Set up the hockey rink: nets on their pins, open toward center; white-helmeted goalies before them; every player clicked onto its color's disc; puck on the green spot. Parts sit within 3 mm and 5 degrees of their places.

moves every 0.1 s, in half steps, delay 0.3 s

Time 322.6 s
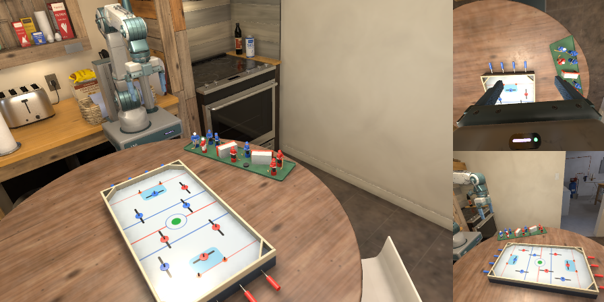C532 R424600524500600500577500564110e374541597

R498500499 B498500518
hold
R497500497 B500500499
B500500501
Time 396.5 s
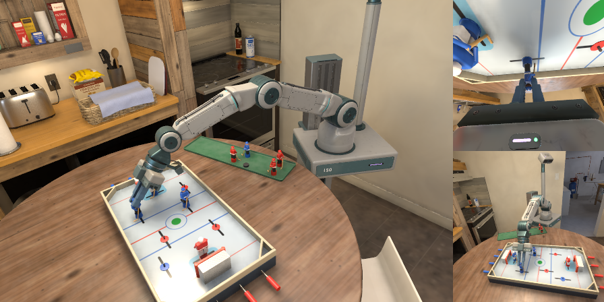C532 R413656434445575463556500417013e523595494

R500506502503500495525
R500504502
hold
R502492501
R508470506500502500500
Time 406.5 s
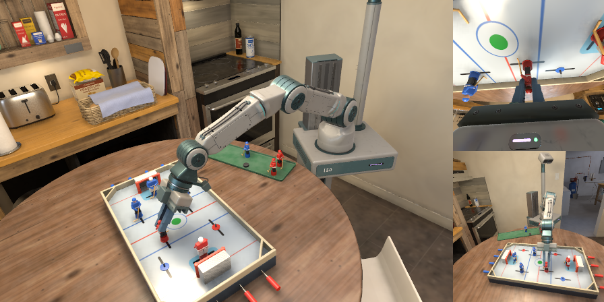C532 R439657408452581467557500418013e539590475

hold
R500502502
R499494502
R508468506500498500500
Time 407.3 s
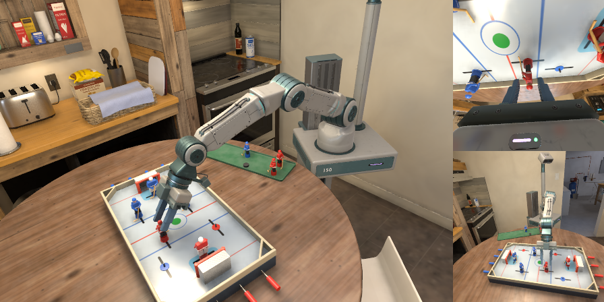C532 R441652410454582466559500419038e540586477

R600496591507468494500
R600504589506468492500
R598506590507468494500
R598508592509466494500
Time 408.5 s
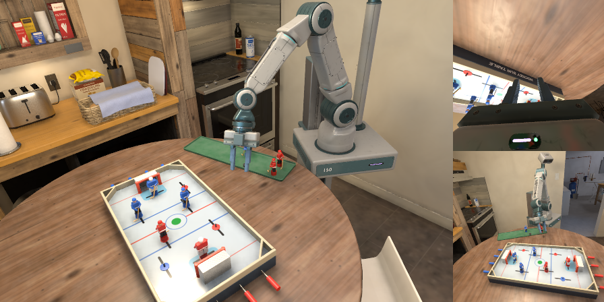C532 R506650469491591460598500478038e572544524

R588518586508470498500
R570528568506476499500
R549532548506484499500
R524522525504492499500
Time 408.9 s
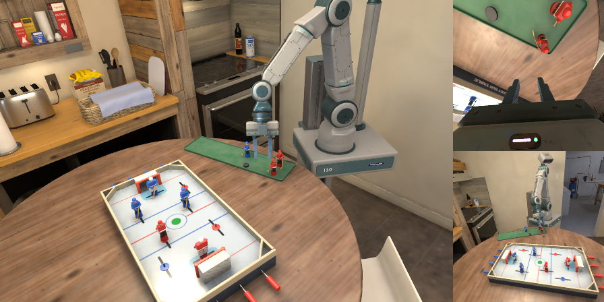C532 R524653485499593464600500498038e587540530

R506508509502496500500
hold
hold
hold
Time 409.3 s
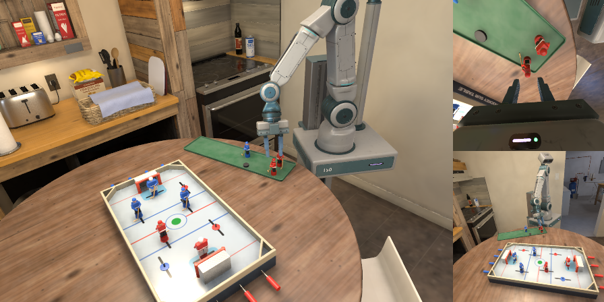C532 R531657492502594466600500506038e590539530

hold
R500520500
R500540500
R498546500
R500540500500502500500
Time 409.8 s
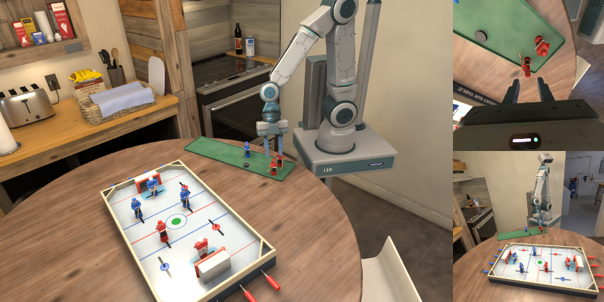C532 R531657492502594466600500506038e588540530

R500524500
hold
hold
hold
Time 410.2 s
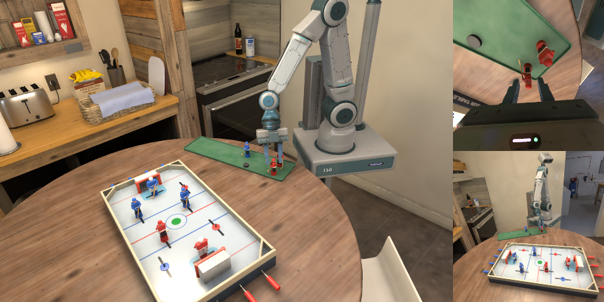C532 R531667492502594466600500506038e580541529

R502500500500500500462
hold
R500500500
hold
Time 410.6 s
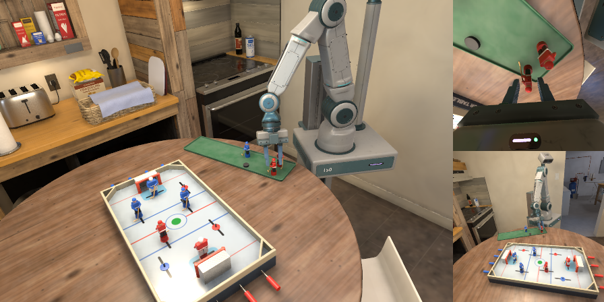C532 R531667492502594466600500505026e580541529

hold
hold
R497464495500502500500
R488430482500506500500
R468422452500518500500
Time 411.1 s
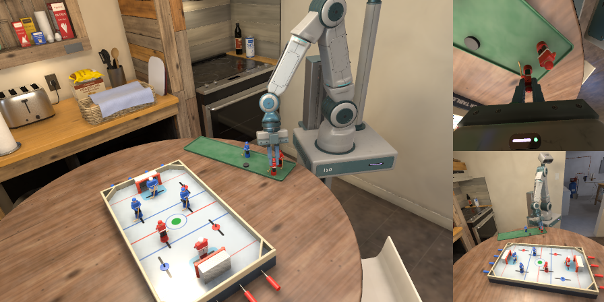C532 R531667492502594466600500506013e580541529

R446434420500532500500
R429456400500538498500
R427474392498542499500
R424484389498544500500
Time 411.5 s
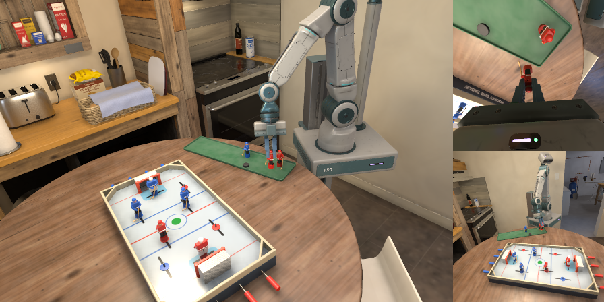C532 R524652482497594467600500492013e587540529

R424490389499544502500
R424494389498544500500
R422494389498546500500
R422494391500546500500
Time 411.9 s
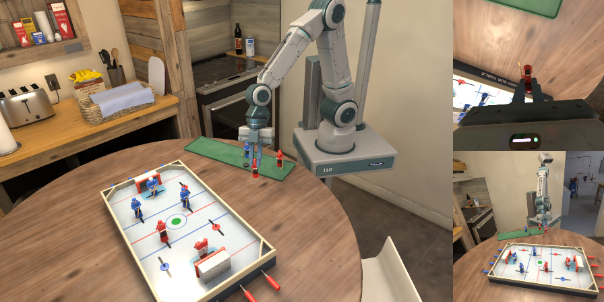C532 R507648459487594469592500462013e574543520

R424496391500544500500
R425502393499544502500e453556408
R429510400499540502500
R445524425500532500500
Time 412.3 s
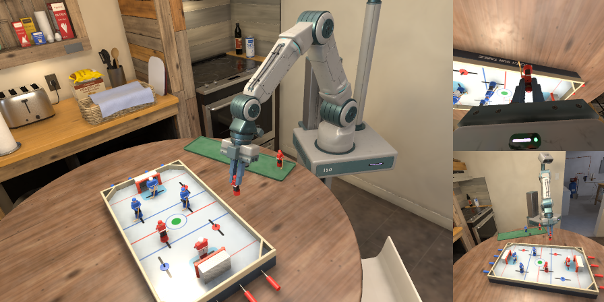C532 R490646435479594475575499434013e562552502

R466536451500520500500
R482526478498510500500
hold
R500500502
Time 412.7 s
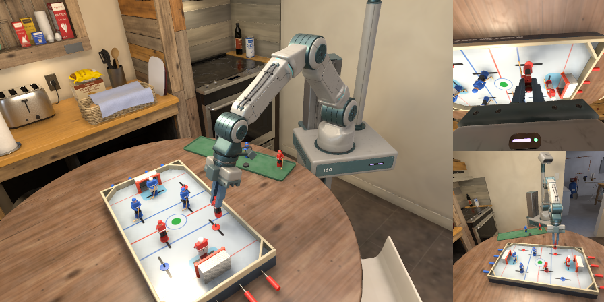C532 R478651418473594481557500418013e555565486

hold
hold
R498504500
R498506500
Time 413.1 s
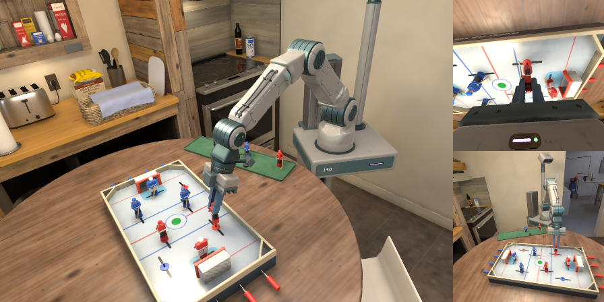C532 R478652417472594481556499417013e554566485

R498510500
R500512500
R500510502
R500510500
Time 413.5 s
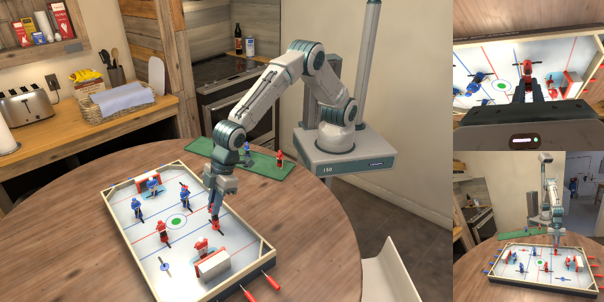C532 R477653417472594481556499417013e554566485

R500510500
R500512500
R500510500
R500510500
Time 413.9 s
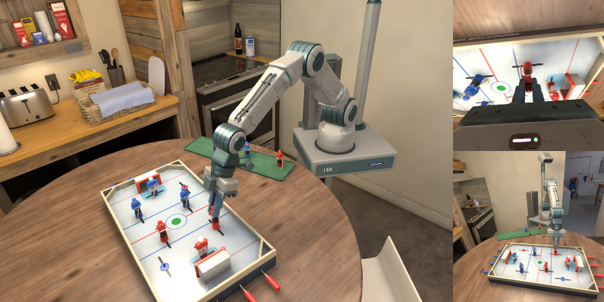C532 R477656417473594481556499417013e553567484

R502512500
R502514500
R502520500
R500524500
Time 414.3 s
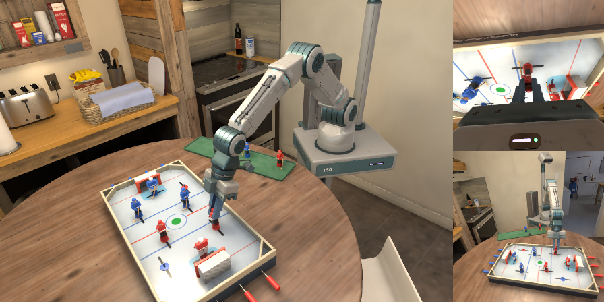C532 R477657417472594480556499417013e553567484

R500530500
R500534500
R500538500
R500544500
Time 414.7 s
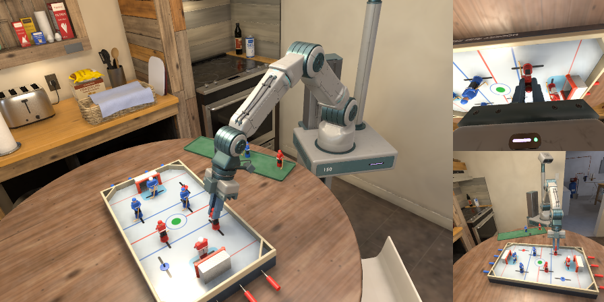C532 R477657417471594480556499417013e553567484

R500546498
R500552498
R497504497502500500500
hold
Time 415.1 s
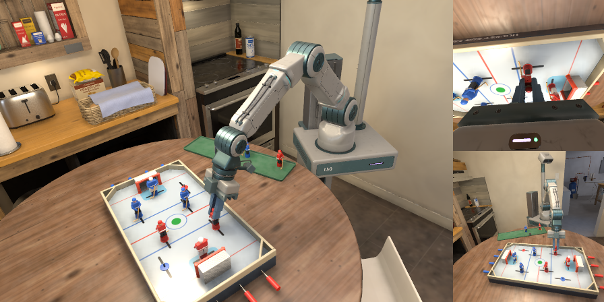C532 R477658418471593480556499417013e553567484

hold
R500504498
hold
hold
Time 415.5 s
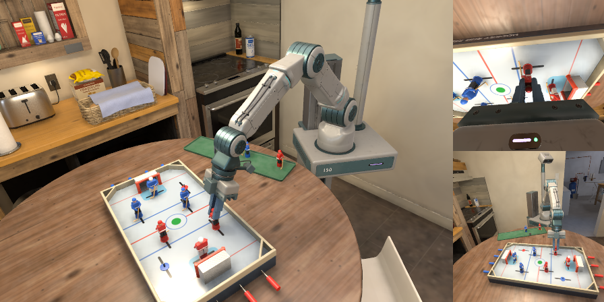C532 R477658417471594481556500417013e553568484

R500504500501500498525
R500502500
R500500502500500500500
R500492502
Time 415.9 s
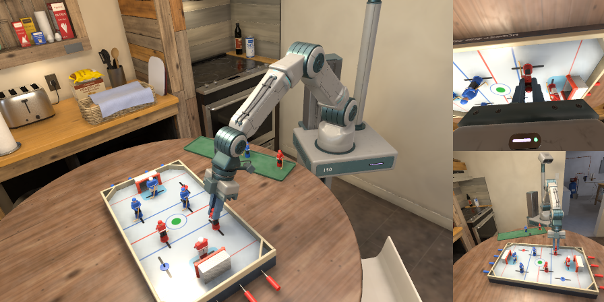C532 R477658417472594481556500417027e553568484

R506468509500508500500
R513448520500518500500
R532452546500542500500
R548470573501566498500
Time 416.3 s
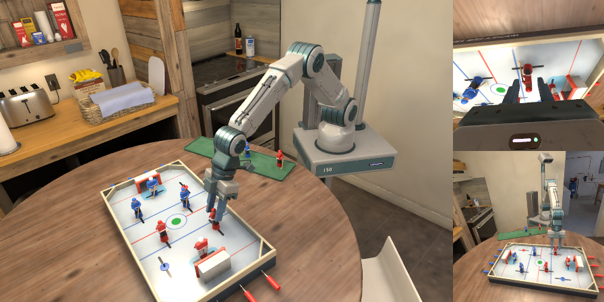C532 R478655418472594482554500416038e554566484

R555486585501576498500
R556496587501580498500
R556502589501580496500
R556504589501580496500
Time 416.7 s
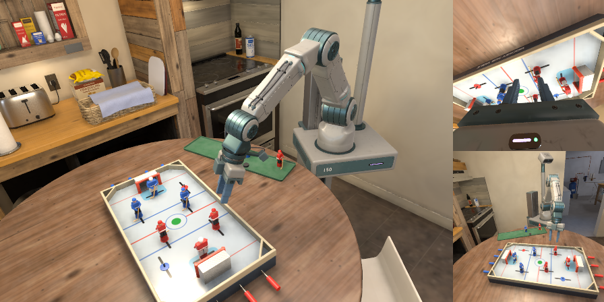C532 R487648431468594495514499401038e568557487

R556506589500580498500
R558506589500580498500
R558506589501580496500
R558506587501580496500
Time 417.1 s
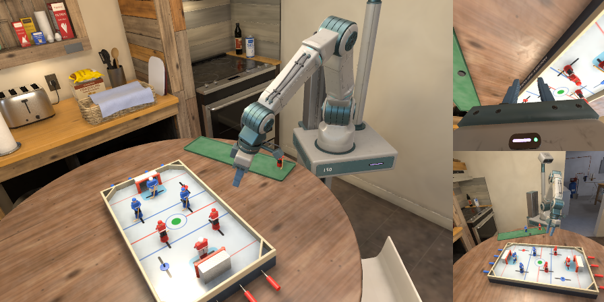C532 R499648450472595513456499410038e579552489

R558506587500580498500
R560506586500580498500
R560506586498580499500e512480542
R557506585498580499500
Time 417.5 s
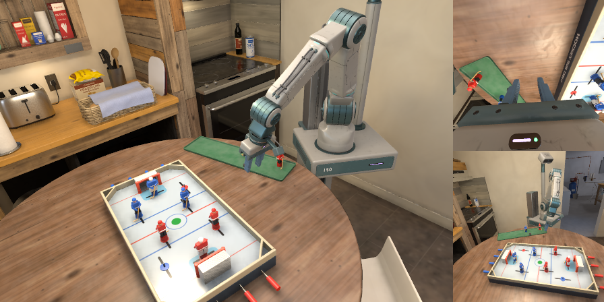C532 R512649469485596525413500451038e586548495

R557508585500578498500
R557510585500578498500
R556512581498576500500
R551516576498572500500
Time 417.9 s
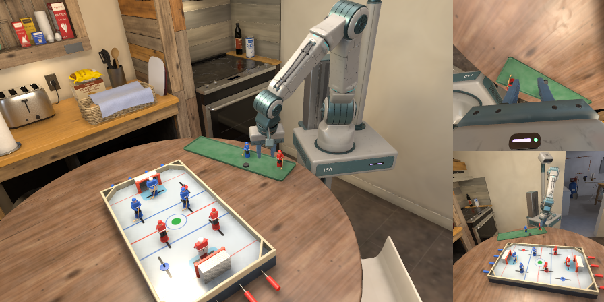C532 R526651488502596527400500509038e589544505

R542524562500558500500
R531530544500542500500
R516520523500522500500
R504506507500508500500
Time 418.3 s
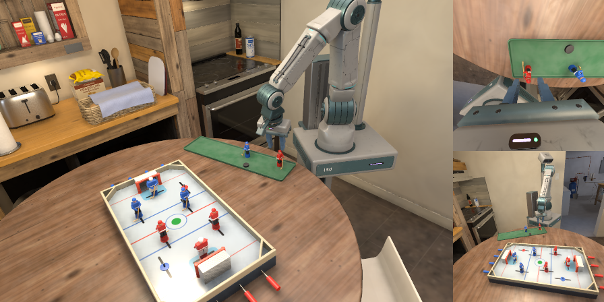C532 R537655504515597521418500557038e590540516

hold
R500500498
R500504500
R500520500500498500500
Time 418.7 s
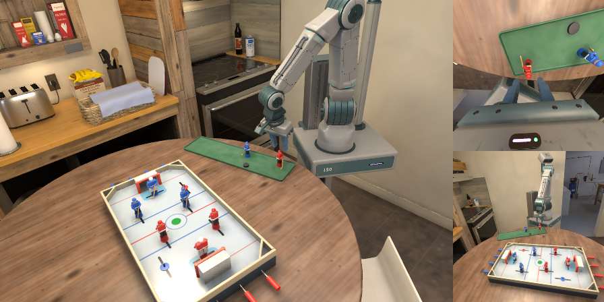C532 R539657507517597519425500566038e590540517

R498536500502496500500
R498542499
R498538500
R499524502
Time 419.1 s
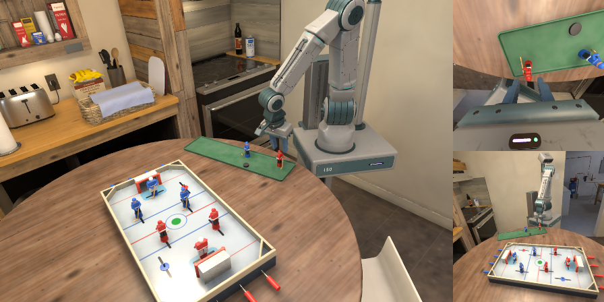C532 R539661507517596520424500565038e588542511

R500508500
hold
hold
R500500500500500500462
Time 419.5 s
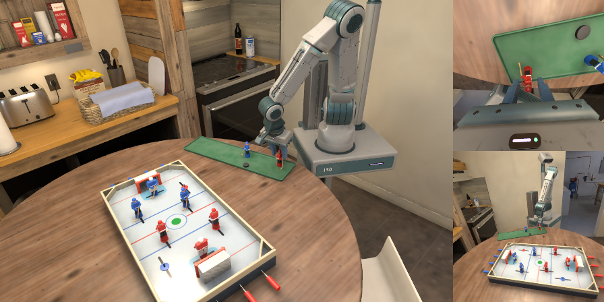C532 R539667507517596521424500564038e586544505

hold
hold
hold
hold
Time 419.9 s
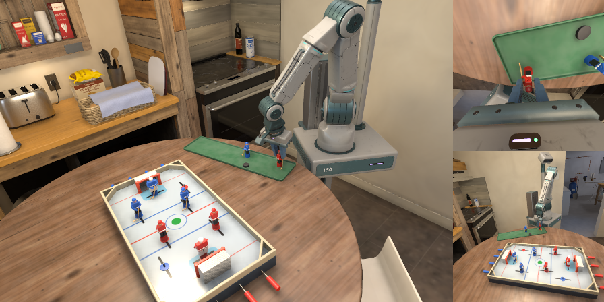C532 R539667507517596521423500564013e586544505

hold
R489472496500490500500
R475444490500476500500
R450444479500454500500
R427460468500434500500
R415474461500424500500
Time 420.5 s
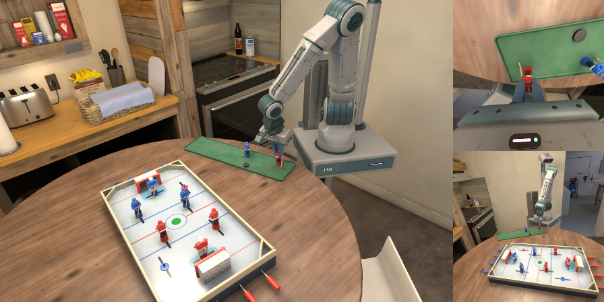C532 R536661506515596522418500558013e588542510

R413480463500422500500
R414484465500420502500
R413488463500420502500
R413490461500420500500
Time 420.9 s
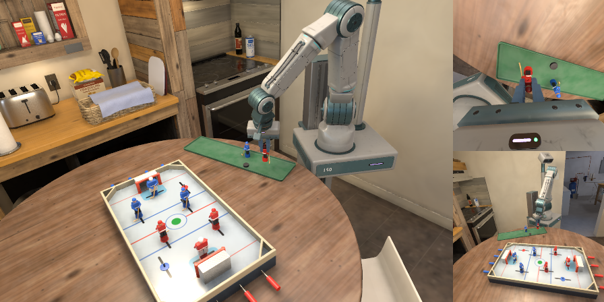C532 R516654498500596526400500500013e585544504

R413490463500420500500
R413490463498420500500
R413488461498420500500
R413488461500420500500
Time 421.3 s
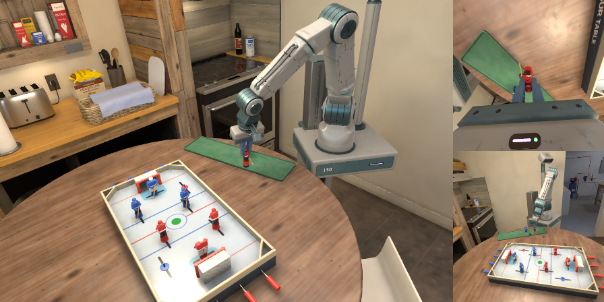C532 R500652491487596523414501449013e578547500

R415488461500420502500
R415490461499420502500
R415490461498420500500
R415492463500422500500
